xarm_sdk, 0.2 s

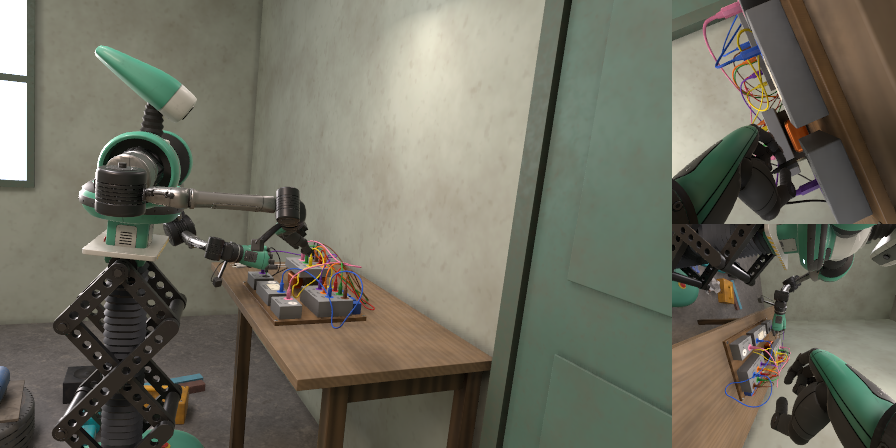R 437 -347 260, 61 40 -68, -46 88 11, 10, tips 17 30 106, 17 65 108, 6 43 74, -10 40 66, -21 39 60. L 393 163 90, 45 83 -31, -88 47 -2, 0, tips 19 -35 106, 19 -56 108, 7 -45 62, -11 -44 55, -23 -42 51. Base. Camera 263 -1630 545, 19 97 -16, 98 -18 9
right.set_servo_cartesian([437.1, -347.2, 260.3, 170.8, 46.6, -159.3])
right.set_gripper_position(85)
right.move_thumb(17.1, 29.5, 106.4)
right.move_index(17.5, 64.9, 107.7)
right.move_middle(6.4, 43.4, 74.2)
right.move_ring(-9.8, 40.4, 66.1)
right.move_little(-21.1, 38.8, 59.7)
left.set_servo_cartesian([392.6, 163.1, 90.2, -177.0, 71.8, -115.3])
left.set_gripper_position(3)
left.move_thumb(18.8, -35.5, 105.6)
left.move_index(18.9, -56.0, 107.6)
left.move_middle(6.6, -45.5, 62.2)
left.move_ring(-10.6, -43.8, 55.3)
left.move_little(-22.7, -42.3, 50.6)
base.move(0.0, 0.0, 0.0)

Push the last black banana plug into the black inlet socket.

right.set_servo_cartesian([437.2, -347.3, 260.2, 170.7, 46.6, -159.3])
right.set_gripper_position(89)
right.move_thumb(16.7, 28.7, 106.4)
right.move_index(17.3, 65.4, 107.2)
right.move_middle(6.3, 43.7, 73.8)
right.move_ring(-9.8, 40.7, 65.5)
right.move_little(-21.3, 39.2, 59.3)
left.set_servo_cartesian([392.6, 163.2, 88.1, -176.9, 71.7, -115.2])
left.set_gripper_position(0)
left.move_thumb(19.9, -45.7, 100.4)
left.move_index(20.7, -46.2, 101.6)
left.move_middle(6.7, -45.5, 62.3)
left.move_ring(-10.8, -44.0, 54.9)
left.move_little(-22.2, -42.2, 50.9)
base.move(0.2, 0.0, 0.0)
